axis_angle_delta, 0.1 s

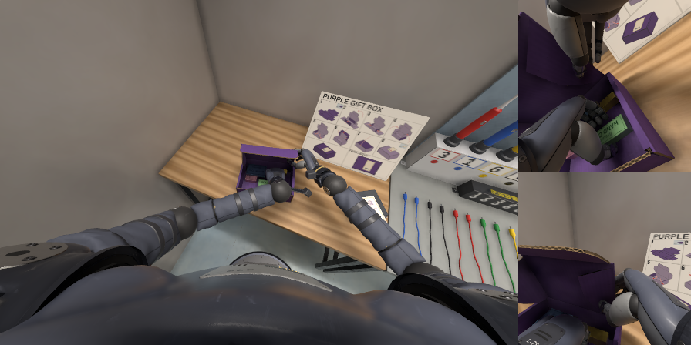R 546 -82 129, 29 67 -68, 93 -4 36, 0, tips 15 45 120, 22 60 125, 5 59 125, -12 58 122, -28 59 109. L 485 -37 29, 11 11 -99, -99 3 -10, 45, tips 15 -16 125, 21 -76 126, 4 -75 125, -13 -75 122, -28 -76 110. Base. Head 5 59. Camera 117 6 723, 52 4 -86, 9 -100 0

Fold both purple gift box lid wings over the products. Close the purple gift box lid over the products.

right position: 0.0 0.0 -0.1; rotation: -0.04 0.98 0.18 0.2; thumb: 0.0 3.0 -2.0; index: -0.2 -2.1 -0.9; middle: 0.0 -0.9 -0.4; ring: 0.1 -0.8 -0.3
left position: 0.0 0.0 0.0; gripper: 4.4; thumb: 0.0 0.0 0.0; index: 0.0 0.0 0.0; middle: 0.0 -0.1 0.0; ring: 0.0 -0.1 0.0; little: 0.0 -0.2 -0.1
base: 0.0 0.0 0.0
